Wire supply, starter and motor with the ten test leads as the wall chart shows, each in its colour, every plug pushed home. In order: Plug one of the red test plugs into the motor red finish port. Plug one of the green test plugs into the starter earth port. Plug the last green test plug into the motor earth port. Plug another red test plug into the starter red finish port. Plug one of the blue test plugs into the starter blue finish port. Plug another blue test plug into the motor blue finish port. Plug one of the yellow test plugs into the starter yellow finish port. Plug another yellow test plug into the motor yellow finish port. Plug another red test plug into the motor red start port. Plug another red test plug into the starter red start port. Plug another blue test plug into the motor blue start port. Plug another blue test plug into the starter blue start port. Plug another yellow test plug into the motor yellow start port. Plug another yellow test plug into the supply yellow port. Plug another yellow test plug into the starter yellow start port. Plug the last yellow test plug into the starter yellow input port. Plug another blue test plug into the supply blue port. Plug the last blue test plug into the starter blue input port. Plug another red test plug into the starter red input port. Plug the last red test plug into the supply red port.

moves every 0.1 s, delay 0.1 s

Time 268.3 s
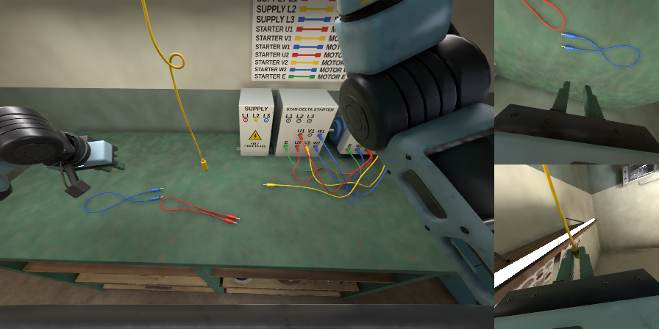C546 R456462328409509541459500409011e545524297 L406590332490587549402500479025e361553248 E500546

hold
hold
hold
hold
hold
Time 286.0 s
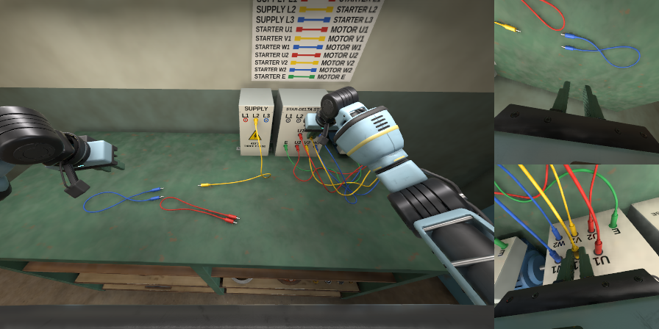C546 R564603387501587549400501501010e593578292 L406590332490587549402500479025e361553248 E500546

hold
hold
hold
R500499499499500500514
R500499499499500500516
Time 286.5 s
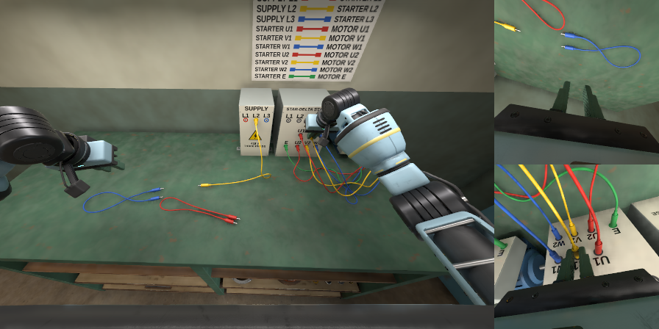C546 R564603387501586550400500501010e593578291 L406590332490587549402500479025e361553248 E500546

R500495494500500500500
R499489488
R500482479
R499477472500499500500
R493477467500496500500
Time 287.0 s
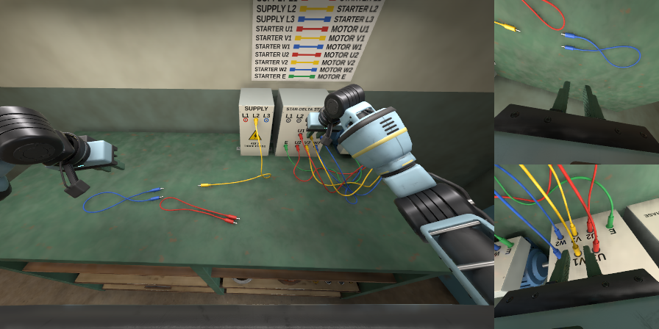C546 R564598382501586550400500501026e596579289 L406590332490587549402500479025e361553248 E500546

R485481465499492500500
R474493469499485500500e509504493
R465505475499479500500
R461513480499476500500
R458516482499476500500
